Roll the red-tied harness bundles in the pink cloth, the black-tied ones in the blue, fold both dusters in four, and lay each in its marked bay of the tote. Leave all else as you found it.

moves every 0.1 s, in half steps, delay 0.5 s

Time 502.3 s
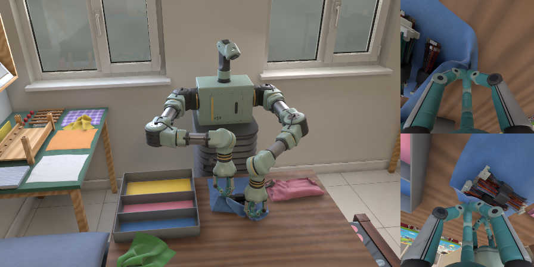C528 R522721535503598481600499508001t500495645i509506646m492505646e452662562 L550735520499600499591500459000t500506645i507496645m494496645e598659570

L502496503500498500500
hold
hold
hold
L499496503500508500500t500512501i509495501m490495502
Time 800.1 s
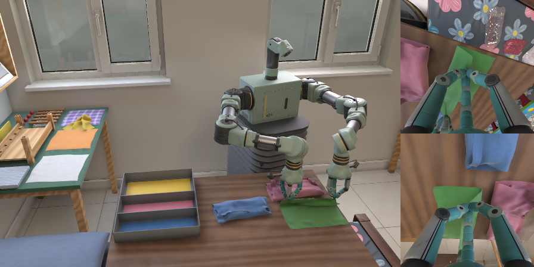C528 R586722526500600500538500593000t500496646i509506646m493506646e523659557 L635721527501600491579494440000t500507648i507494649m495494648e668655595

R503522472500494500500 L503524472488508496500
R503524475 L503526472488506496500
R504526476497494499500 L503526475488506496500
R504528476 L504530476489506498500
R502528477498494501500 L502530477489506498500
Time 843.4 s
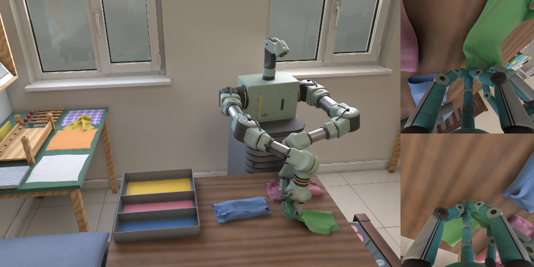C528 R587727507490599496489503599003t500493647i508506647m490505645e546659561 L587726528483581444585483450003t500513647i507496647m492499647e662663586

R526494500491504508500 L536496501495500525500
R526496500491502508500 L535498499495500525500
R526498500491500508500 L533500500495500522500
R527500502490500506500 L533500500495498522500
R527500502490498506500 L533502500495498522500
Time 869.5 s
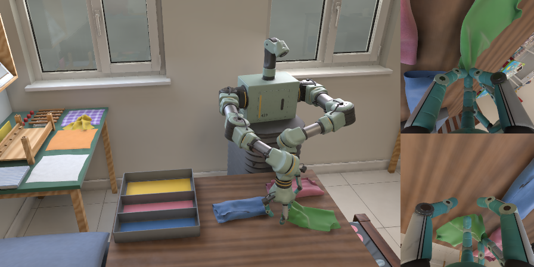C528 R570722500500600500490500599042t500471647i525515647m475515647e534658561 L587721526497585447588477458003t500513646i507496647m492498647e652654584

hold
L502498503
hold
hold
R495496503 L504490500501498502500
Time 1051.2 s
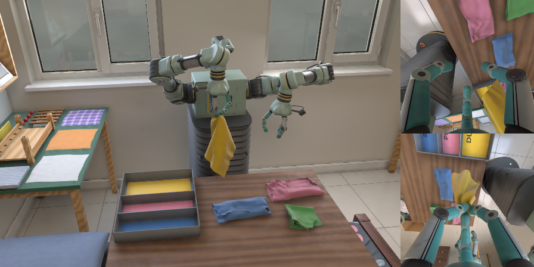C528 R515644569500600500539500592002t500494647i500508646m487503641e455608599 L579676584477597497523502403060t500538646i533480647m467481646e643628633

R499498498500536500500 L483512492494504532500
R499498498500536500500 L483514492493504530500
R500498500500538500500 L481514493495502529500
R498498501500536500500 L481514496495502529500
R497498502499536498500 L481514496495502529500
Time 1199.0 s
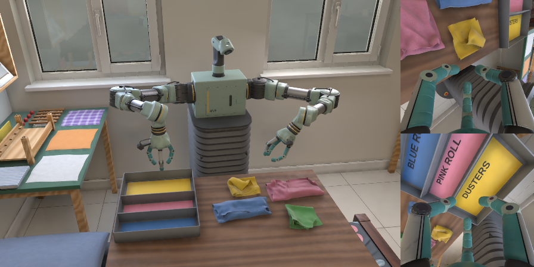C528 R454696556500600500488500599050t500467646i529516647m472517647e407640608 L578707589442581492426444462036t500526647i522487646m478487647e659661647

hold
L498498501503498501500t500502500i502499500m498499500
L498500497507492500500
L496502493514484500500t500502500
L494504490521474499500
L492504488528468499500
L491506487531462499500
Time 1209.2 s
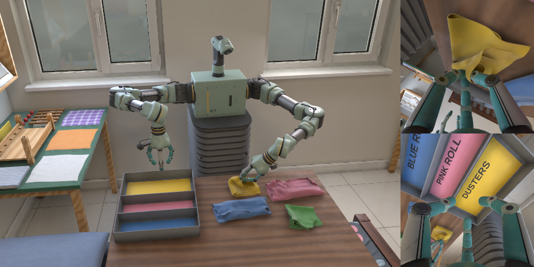C528 R454696555500600500488500599050t500467646i529516647m472517647e407640608 L547729573438577516555557439001t500507648i506494648m494492649e631672614

L510492515466526505500
L510492515466526505500
L510494515466526505500
L510494515467526507500
L510496515467526507500
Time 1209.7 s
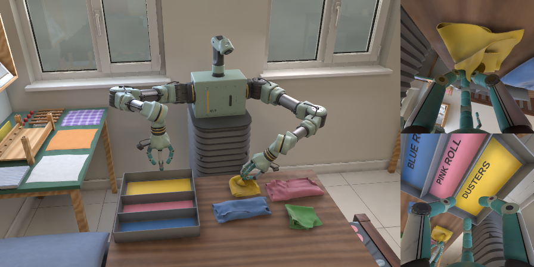C528 R454696555500600500488500599050t500467646i529516647m472517647e407640608 L548728575437577511541545421001t500507648i506493647m494492649e635673618

L509496513467526507500
L509496513467526507500
L508496512467526507500
L510498512467526507500
L509500511467526507500
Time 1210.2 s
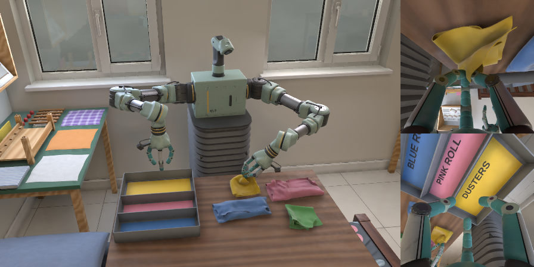C528 R454696556500600500488500599050t500467646i529516647m472517647e407640608 L549727577435576504524526407001t500507648i506493647m495492649e640674622

L509502511467526507500
L509502511467526507500
L509502511468526509500
L511502510468526509500
L511502510468526509500
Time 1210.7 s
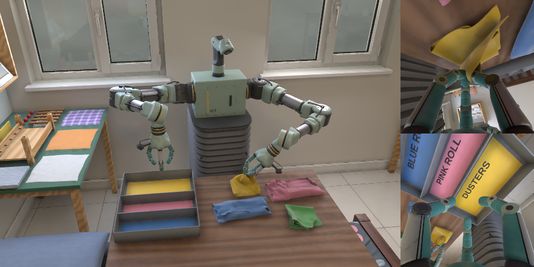C528 R454696556500600500488500599050t500467646i529516647m472517647e407640608 L551727579432573499505503400001t500507648i505494647m495492649e644676626

L508504509469524508500
L507502507473522506500
L506502506479516504500
L503500505485512502500
hold
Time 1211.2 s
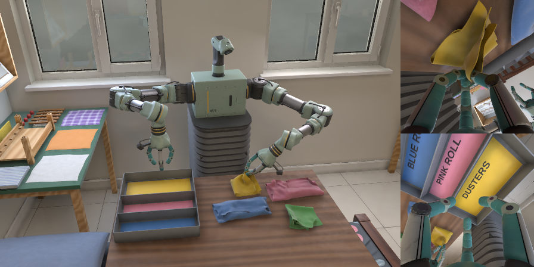C528 R454696556500600500488500599050t500467646i529516647m472517647e407640608 L553728581428569496489483402000t500507648i505494647m494492649e647679631

hold
L501498502
hold
hold
hold
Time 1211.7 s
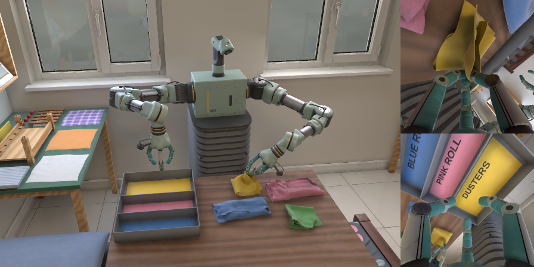C528 R454696556500600500488500599050t500467646i529516647m472517647e407640608 L554728581425566495479469407000t500507648i505494647m494493649e648681633

hold
hold
hold
hold
hold
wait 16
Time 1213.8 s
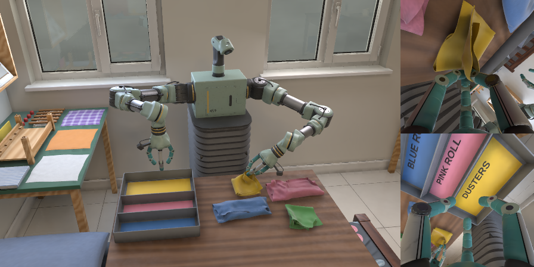C528 R454696556500600500488500599050t500467646i529516647m472517647e407640608 L554728581425566495479469407000t500507648i505494647m494493649e648681633

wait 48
L499498503494502502500
L500498504488506503500
L500498504478510507500
L502498506472514508500
L502500506466518510500
L503500508462518510500
L502500506460520511500
L502502506460518511500e508524523
L502502506462520510500
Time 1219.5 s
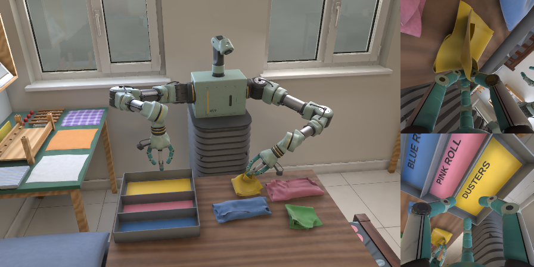C528 R454696555500600500488500599050t500467646i529516647m472517647e407640608 L554728582424564493477462410000t500507648i505494647m494493649e649682635

L502502506460518509500
L503502505460518509500
L503502505458516508500
L503502505458516508500
L503504505457514506500
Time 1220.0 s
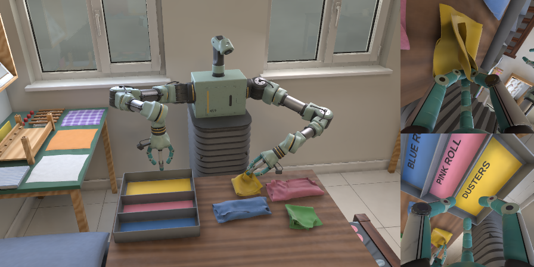C528 R454696556500600500488500599050t500467646i529516647m472517647e407640608 L554729582418556487470439426000t500507648i505494647m494493649e651687640

L503504505458514505500
L503506505458512505500
L503508505458514505500
L503508505458512505500
L504506502464510504500
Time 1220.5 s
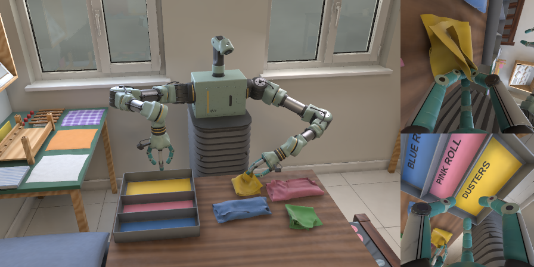C528 R454696556500600500488500599050t500467646i529516647m472517647e407640608 L554729583413547483466419452000t500507648i505494647m494493649e652692645

L502504503471508502500
L501502502482506502500
hold
hold
hold
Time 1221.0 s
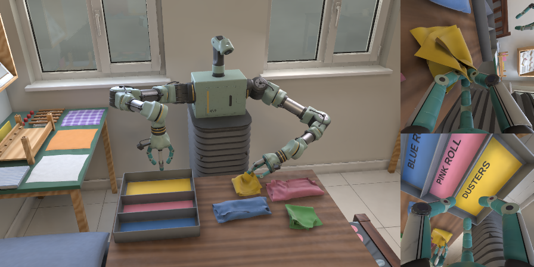C528 R454696556500600500488500599050t500467646i529516647m472517647e407640608 L555731583411539479466409476000t500507648i505494647m494493649e652698650

hold
hold
hold
hold
hold
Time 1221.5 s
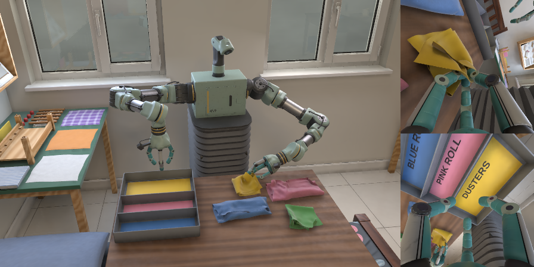C528 R454696556500600500488500599050t500467646i529516647m472517647e407640608 L555731583410536478466407487000t500507648i505494647m495493649e652700651

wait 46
L505498504
L509500506
L514500507
L514502507
hold
L507500503
hold
hold
hold
hold
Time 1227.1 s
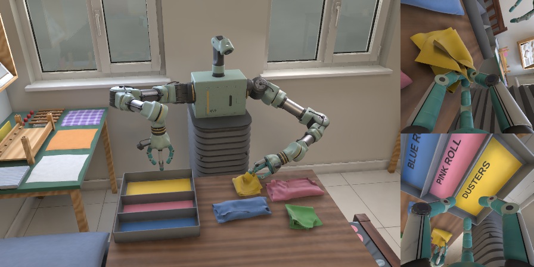C528 R454696556500600500488500599050t500467646i529516647m472517647e407640608 L557732584410536478466407487000t500507648i505494647m494493649e652700653

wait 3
Lt500488493i490509492m513511490
Lt500499496i500503497m502505495
Lt500509498i509498500m492499498
Lt500510499i511496501m490498499
Lt500510500i511495501m489496500
Lt500505500i505497500m494498500
Lt500501500m498499500
hold
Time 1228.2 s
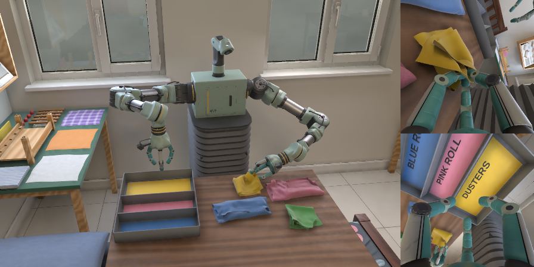C528 R454696556500600500488500599050t500467646i529516647m472517647e407640608 L557732584410536478466407487001t500509647i506495646m494494647e653700653

L502498503t500498499i498501499m502501499
Lt500495498i494504497m506503497
L505498504t500494497i492505496m508505496
L505496504
L505496504t500498499i497502499m503502499
L505498504t500500501i500500501m500500501
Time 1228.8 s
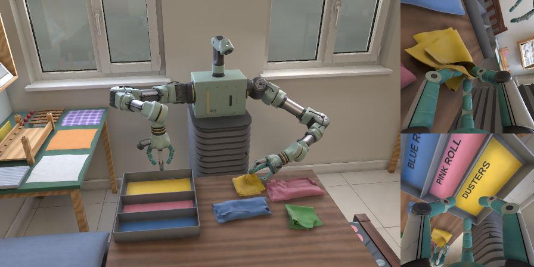C528 R454696556500600500488500599050t500467646i529516647m472517647e407640608 L557732584410536478466407487020t500518646i516491646m484491646e653700653

L503498505t500501502i502499502m498499502
Lt500502502i502498502m498498502
Lt500501501
Li501499501
Li501499501m499499501
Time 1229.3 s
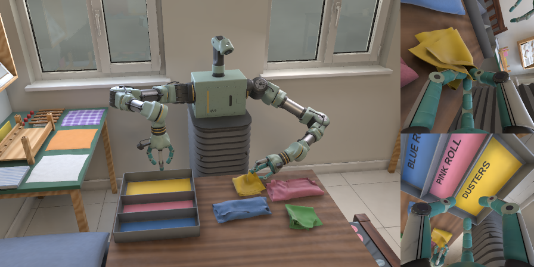C528 R454696556500600500488500599050t500467646i529516647m472517647e407640608 L558732585410536478466407487007t500513644i509495643m491495644e653699654

hold
L501498502i501499501m498500501
hold
L505498504m499500500
L513496509i501500500
L523496514
L536496520
L546494523499500498500t500501500
L549490525500500496500
L548482524500500493500
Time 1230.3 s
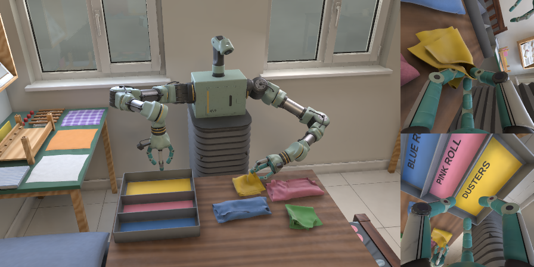C528 R454696556500600500488500599050t500467646i529516647m472517647e407640608 L559732585410536478466407487012t500514646i512493646m488493646e653699655

L546468520502500489500t500503501i503498501m497498501
L542456518505500485500
L536448512508498483500
L530444509513496480500
L523444502523492476500
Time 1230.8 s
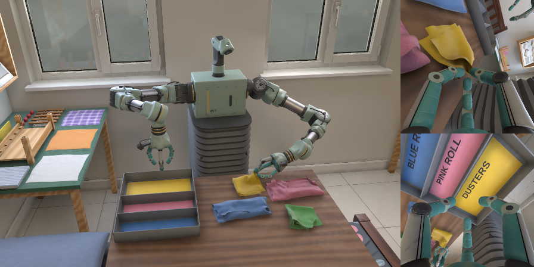C528 R454696556500600500488500599050t500467646i529516647m472517647e407640608 L567731589410538477464408487013t500515646i512493646m487493646e657696661

L519444497529488472500
L516446492533484470500
L516446488534484468500
L514446484536482467500
L510446479536484467500
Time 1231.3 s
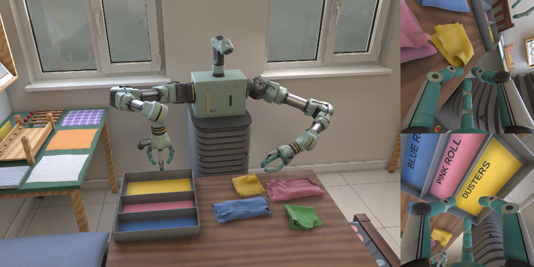C528 R454696556500600500488500599050t500467646i529516647m472517647e407640608 L575723591416549479454413481019t500518647i515491647m485491647e662685663

L509446473536482467500e476444422
L508450471533484470500
L506456472528486473500
L504466481520490480500
L501478490
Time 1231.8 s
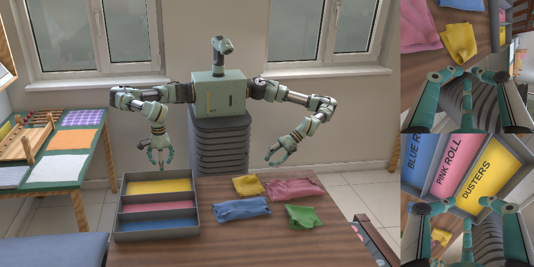C528 R454696556500600500488500599050t500467646i529516647m472517647e407640608 L578713589430569484442431457019t500518647i515491647m485491647e661676655

hold
hold
hold
R514498503499492498500t500497500i502501500m497501500 L505494504498504494500t500502500i502499500m498499500
R528498503499484498500t500495500i504503500m495502500 L512490507499510487500t500510500i509495500m491495500
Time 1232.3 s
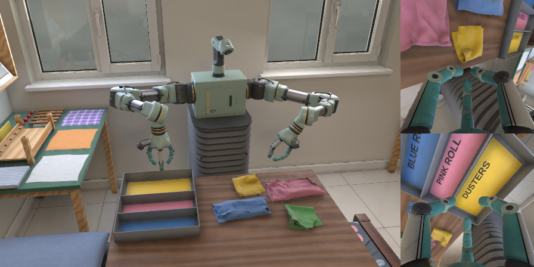C528 R454696555500600500487500599050t500467646i529516647m472517647e407640608 L580706584443582493436451441019t500518647i515491647m485491647e657667643

R551498505498470494500m496502500 L520482513498518478500t500513500i511494500m489493500
R569496508498460494500 L530478517496526472500
R584496508497454492500 L535476521496530467500i506497500
R591498508496450491500i501500500 L537474521493532464500
R591498508496450491500 L537474524494534461500
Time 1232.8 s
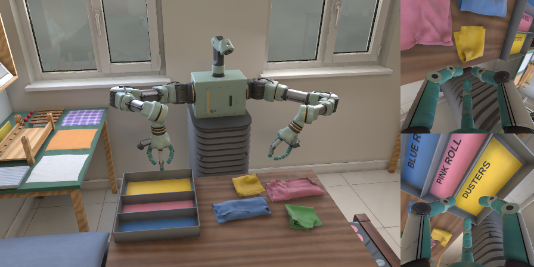C528 R457696556501600500483501599056t500464646i531518647m469518647e407640608 L581705584447584494433454442029t500523647i519489647m481489647e656666642

R591498508498448489500 L537474524494534461500
R591496508498448489500 L537474524494534461500
R591498508498448489500 L537474524495532463500
R591498508496448491500 L536474522495532463500
R587498506496450491500 L536476522495532463500
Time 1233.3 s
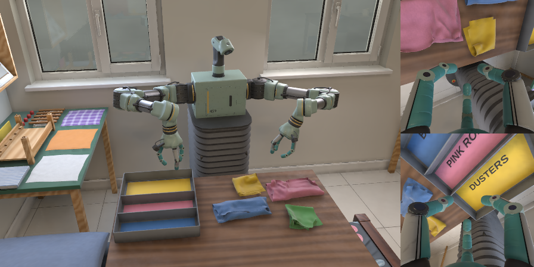C528 R473696557506600499454504589059t500462646i533519647m467519647e413640602 L588701588466594500414469459046t500531647i527485647m474484647e655657640

R575498506497456492500 L532478520496528467500
R560498504497466492500 L525482517495522474500
R538498504
R518496503498490497500 L506492506499506491500
R507498503499496498500
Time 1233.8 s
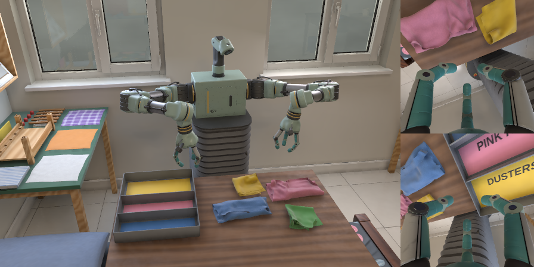C528 R489696558512599501429508570059t500462646i533519647m467519647e423640596 L595698592488599501403489478046t500531647i527485647m473484647e653648639

hold
hold
L499498503 B501501500
B506506501
B515517503
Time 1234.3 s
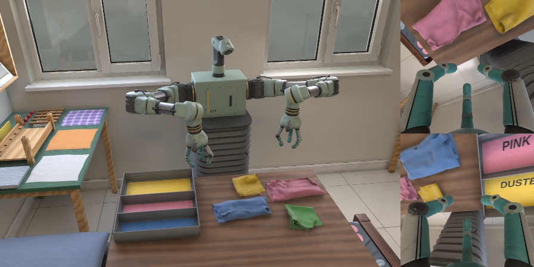C528 R497696558515599502419511558059t500462646i533519647m467519647e427641593 L599696594500600500401500487046t500531647i527485647m473484647e652643639

B526529505
B535539507
B540544508
B540544508
B535539507
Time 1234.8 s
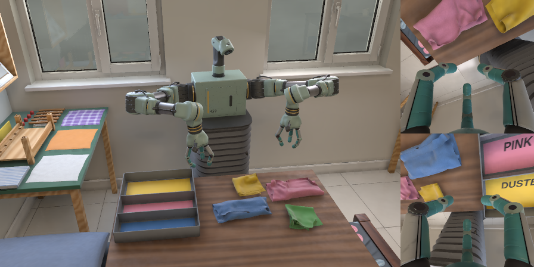C528 R500696556516599501419512558059t500462646i533519647m467519647e430641591 L602695592501600500401501487046t500531647i527485647m473484647e655643637

B526530505
B515517503
R490494506
hold
hold
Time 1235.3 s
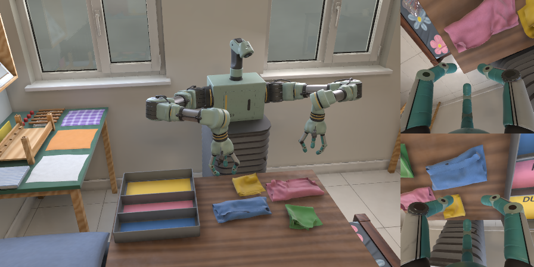C528 R529696539514599502418511556059t500462646i533519647m467519647e455641574 L630696577500600501401500484046t500531647i527485647m473484647e679643626

hold
hold
hold
hold
hold
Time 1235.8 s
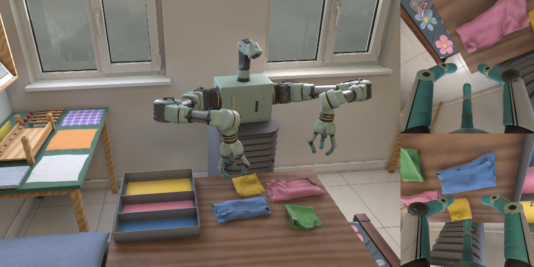C528 R530696538515599502418512555059t500462646i533519647m467519647e460641571 L631695577501600500401501484046t500531647i527485647m473484647e684643623

hold
hold
hold
hold
R518498491499494498500
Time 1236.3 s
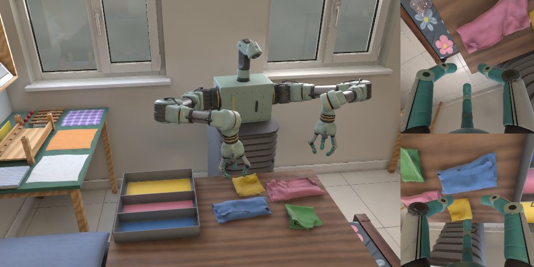C528 R531696538515599502417511555059t500462646i533519647m467519647e461641570 L632696576500600500401500484046t500531647i527485647m473484647e684643623

R538500478497488495500
R570504460495480492500
R591510446494472490500
R604518440491468487500
R606526439491464487500
R602534444490464485500
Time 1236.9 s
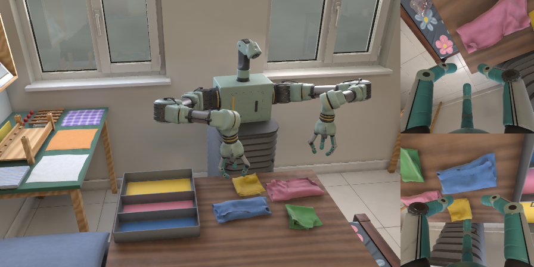C528 R533696536516599502416512554059t500462646i533519647m467519647e462641569 L632696577500600500401500484046t500531647i527485647m473484647e684643623

R595540448489464486500
R590546454489464486500
R584552460490464485500
R579556468490462485500
R574560474489462483500
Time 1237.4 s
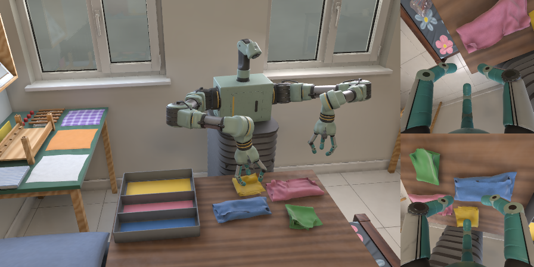C528 R550699526522598502409520537059t500462646i533519647m467519647e479645563 L632696576500600500401500484046t500531647i527485647m473484647e684643623

R567562483489464483500
R562566489490466485500
R556570495492470488500
R549572499492476491500
R538568504
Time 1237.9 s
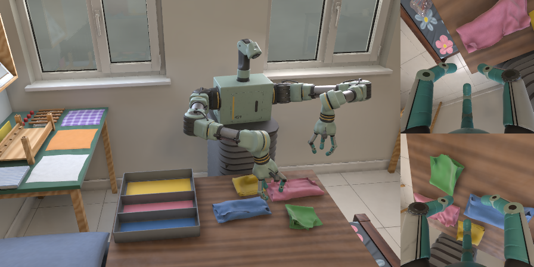C528 R569710517531595503405531509059t500462646i533519647m467519647e495654559 L632696576500600500401500484046t500531647i527485647m473484647e684643624

R528558506
R515538505
hold
hold
hold
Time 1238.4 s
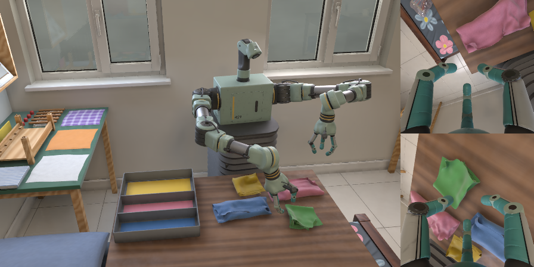C528 R580722516538593505408538490059t500462646i533519647m467519647e505665559 L632696577500600500401500484046t500531647i527485647m473484647e684643624

hold
R502506503
R505514504
R510528505
R515536505
